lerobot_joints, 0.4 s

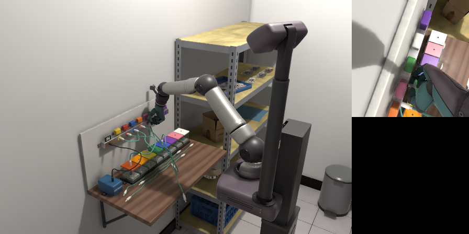R joints 13 51 -7 58 17 58 83, 729 -120 1073, 39 64 -67, -5 -71 -71, 0, tips 10 35 104, 19 57 108, 6 45 62, -10 43 56, -22 42 51. Torso joints 760. Base. Camera -328 1153 1854, 51 -76 -41, -83 -56 0
{"j1.pos": 12.6, "j2.pos": 50.8, "j3.pos": -7.1, "j4.pos": 57.6, "j5.pos": 17.3, "j6.pos": 58.5, "j7.pos": 83.5, "grip.pos": 0, "thumb_x.pos": 10.0, "thumb_y.pos": 35.4, "thumb_z.pos": 104.1, "index_x.pos": 19.0, "index_y.pos": 56.9, "index_z.pos": 108.2, "middle_x.pos": 6.5, "middle_y.pos": 44.8, "middle_z.pos": 62.1, "ring_x.pos": -10.1, "ring_y.pos": 43.2, "ring_z.pos": 55.6, "little_x.pos": -21.9, "little_y.pos": 41.8, "little_z.pos": 50.7, "t1.pos": 760.3, "forward.pos": 0.0, "left.pos": 0.0, "turn_left.pos": 0.0}

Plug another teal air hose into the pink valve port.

{"j1.pos": 12.6, "j2.pos": 50.8, "j3.pos": -7.1, "j4.pos": 57.7, "j5.pos": 17.3, "j6.pos": 58.5, "j7.pos": 83.4, "grip.pos": 11, "thumb_x.pos": 17.0, "thumb_y.pos": 29.5, "thumb_z.pos": 106.5, "index_x.pos": 18.1, "index_y.pos": 63.9, "index_z.pos": 107.2, "middle_x.pos": 6.5, "middle_y.pos": 45.4, "middle_z.pos": 70.2, "ring_x.pos": -10.0, "ring_y.pos": 40.6, "ring_z.pos": 63.5, "little_x.pos": -21.0, "little_y.pos": 39.2, "little_z.pos": 57.5, "t1.pos": 760.4, "forward.pos": 0.2, "left.pos": 0.0, "turn_left.pos": 0.0}
